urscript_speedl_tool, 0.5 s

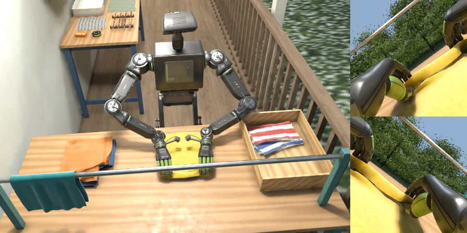R -68 1292 1020, 15 68 -72, 16 -73 -66, 17, tips 14 30 124, 21 63 125, 4 63 125, -13 63 122, -28 64 109. L 98 1292 1032, -8 69 -72, 8 73 68, 17, tips 15 -31 124, 21 -63 125, 4 -63 125, -13 -62 122, -28 -64 109. Base. Camera 2119, -2 66 75, 100 3 0

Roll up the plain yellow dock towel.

speedl(in_tool([-0.001, 0.000, -0.001, 0.00, 0.00, 0.00]), a=5) # right
rq_move(255) # right
set_thumb([0.007, 0.050, -0.016]) # right
set_index([0.000, -0.021, -0.006]) # right
set_middle([0.000, -0.011, -0.004]) # right
set_ring([0.000, -0.010, 0.000]) # right
set_little([0.000, -0.010, 0.000]) # right
speedl(in_tool([0.000, 0.000, 0.000, 0.00, 0.00, 0.00]), a=5) # left
rq_move(255) # left
set_thumb([0.004, -0.038, -0.011]) # left
set_index([0.000, 0.020, -0.005]) # left
set_middle([0.000, 0.011, -0.002]) # left
set_ring([0.000, 0.000, 0.000]) # left
set_little([0.000, 0.000, 0.000]) # left
set_base([0.000, 0.000, 0.000])
